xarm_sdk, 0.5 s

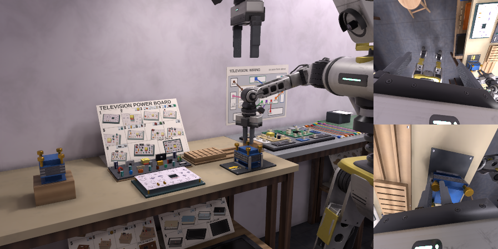R 221 -496 102, 0 0 -100, -65 76 0, 19. L 440 10 492, 0 0 -100, 0 -100 0, 110. Base. Camera 746 800 489, -18 -96 -22, -98 19 -2
right.set_servo_cartesian([221.1, -496.3, 101.8, 179.8, -0.1, -139.8])
right.set_gripper_position(144)
left.set_servo_cartesian([440.4, 9.6, 492.0, 180.0, 0.0, 0.0])
left.set_gripper_position(850)
base.move(0.0, 0.0, 0.0)

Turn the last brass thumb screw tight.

right.set_servo_cartesian([221.4, -495.7, 101.8, 179.9, 0.0, -183.5])
right.set_gripper_position(78)
left.set_servo_cartesian([440.6, 9.6, 492.0, 180.0, 0.0, 0.0])
